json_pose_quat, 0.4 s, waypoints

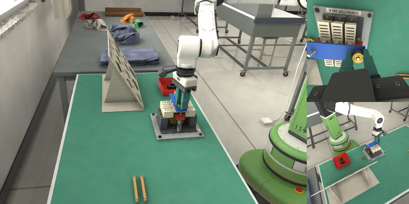R 853 -63 137, 0 0 -100, 10 100 0, 27. Base. Camera 1410 636 639, -46 -74 -49, -86 50 4
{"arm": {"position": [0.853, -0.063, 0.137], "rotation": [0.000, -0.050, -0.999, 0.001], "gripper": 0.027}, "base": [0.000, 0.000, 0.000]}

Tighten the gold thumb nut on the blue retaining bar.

{"arm": {"position": [0.853, -0.062, 0.137], "rotation": [0.000, -0.480, -0.877, 0.000], "gripper": 0.000}, "base": [0.001, 0.000, 0.000]}
